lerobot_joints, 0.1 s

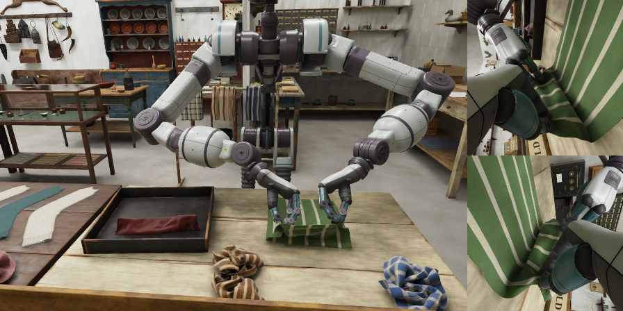R joints 61 35 -75 106 21 -34 -25, 690 62 871, 76 3 -64, -3 100 2, 0, tips 19 48 154, 25 65 155, 6 63 156. L joints 63 64 -77 110 54 -14 -52, 679 216 892, 77 -2 -64, 1 100 -1, 0, tips 20 -48 154, 26 -64 155, 6 -60 154. Torso joints 533. Base. Camera 1499 11 1402, -93 -11 -36, -11 99 -2
{"right_j1.pos": 60.5, "right_j2.pos": 34.5, "right_j3.pos": -74.6, "right_j4.pos": 105.5, "right_j5.pos": 21.1, "right_j6.pos": -34.2, "right_j7.pos": -24.9, "right_grip.pos": 0, "right_thumb_x.pos": 18.9, "right_thumb_y.pos": 48.1, "right_thumb_z.pos": 154.2, "right_index_x.pos": 25.3, "right_index_y.pos": 65.2, "right_index_z.pos": 155.3, "right_middle_x.pos": 6.1, "right_middle_y.pos": 63.1, "right_middle_z.pos": 155.5, "left_j1.pos": 63.4, "left_j2.pos": 63.8, "left_j3.pos": -77.2, "left_j4.pos": 110.2, "left_j5.pos": 54.2, "left_j6.pos": -13.8, "left_j7.pos": -52.0, "left_grip.pos": 0, "left_thumb_x.pos": 20.1, "left_thumb_y.pos": -48.0, "left_thumb_z.pos": 153.8, "left_index_x.pos": 25.8, "left_index_y.pos": -63.6, "left_index_z.pos": 154.8, "left_middle_x.pos": 6.0, "left_middle_y.pos": -59.7, "left_middle_z.pos": 153.6, "t1.pos": 532.8, "forward.pos": 0.0, "left.pos": 0.0, "turn_left.pos": 0.0}

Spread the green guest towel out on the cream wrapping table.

{"right_j1.pos": 59.9, "right_j2.pos": 34.6, "right_j3.pos": -74.4, "right_j4.pos": 106.0, "right_j5.pos": 20.4, "right_j6.pos": -34.5, "right_j7.pos": -24.7, "right_grip.pos": 0, "right_thumb_x.pos": 24.3, "right_thumb_y.pos": 76.4, "right_thumb_z.pos": 143.1, "right_index_x.pos": 28.2, "right_index_y.pos": 45.6, "right_index_z.pos": 147.8, "right_middle_x.pos": 6.8, "right_middle_y.pos": 53.1, "right_middle_z.pos": 150.5, "left_j1.pos": 62.0, "left_j2.pos": 64.0, "left_j3.pos": -76.3, "left_j4.pos": 110.6, "left_j5.pos": 52.7, "left_j6.pos": -13.8, "left_j7.pos": -51.1, "left_grip.pos": 0, "left_thumb_x.pos": 24.0, "left_thumb_y.pos": -74.7, "left_thumb_z.pos": 143.4, "left_index_x.pos": 28.3, "left_index_y.pos": -44.7, "left_index_z.pos": 148.1, "left_middle_x.pos": 6.6, "left_middle_y.pos": -53.2, "left_middle_z.pos": 150.3, "t1.pos": 532.8, "forward.pos": -0.1, "left.pos": -0.1, "turn_left.pos": 0.0}
